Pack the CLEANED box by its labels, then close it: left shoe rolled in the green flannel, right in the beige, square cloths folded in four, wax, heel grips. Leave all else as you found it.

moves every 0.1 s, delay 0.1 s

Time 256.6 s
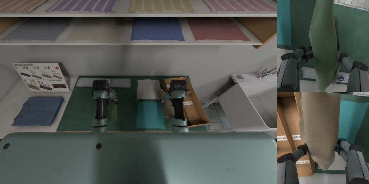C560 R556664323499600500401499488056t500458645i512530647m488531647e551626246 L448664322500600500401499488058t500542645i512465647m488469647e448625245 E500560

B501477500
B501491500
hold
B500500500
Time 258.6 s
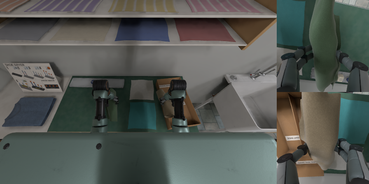C560 R556664323500600500401500488056t500458645i512530647m488531647e555626246 L449664322500600500401500488058t500542645i512465647m488469647e451625245 E500560

B501490500
B501489500
B501489500
B500489500
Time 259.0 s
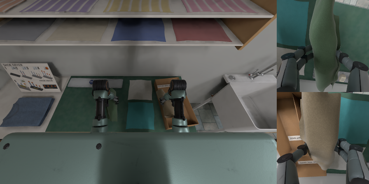C560 R556664323500600500401500488056t500458645i512530647m488531647e554626246 L448664322500600500401500488058t500542645i512465647m488469647e451625245 E500560

B500489500
B501488500
B501488500
B501488500
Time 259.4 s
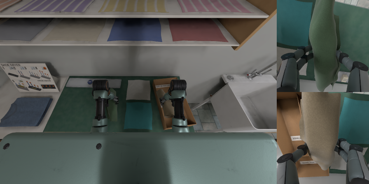C560 R556664323500600500401500488056t500458645i512530647m488531647e555626246 L449664322500600500401500488058t500542645i512465647m488469647e451625245 E500560

B501489500
B501489500
B500489500
B500488500
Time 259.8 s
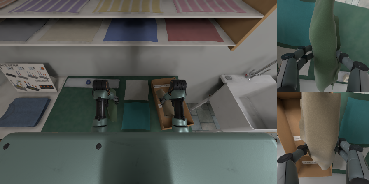C560 R556664323500600500401500488056t500458645i512530647m488531647e554626246 L448664322500600500401500488058t500543645i512465647m488469647e451625245 E500560

B501489500
B501489500
B501489500
B500489500
